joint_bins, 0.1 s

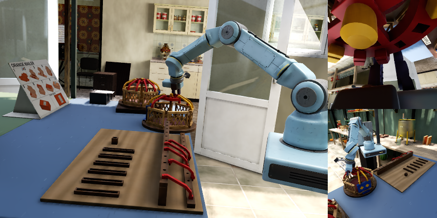R joints 28 56 9 67 -51 65 -107, 651 -326 145, -3 -35 -94, 100 -9 0, 17. Torso joints 574. Base. Camera 188 1093 393, 35 -91 -21, -93 -37 7

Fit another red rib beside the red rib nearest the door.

128 127 128 129 128 128 128 84 128 128 128 128
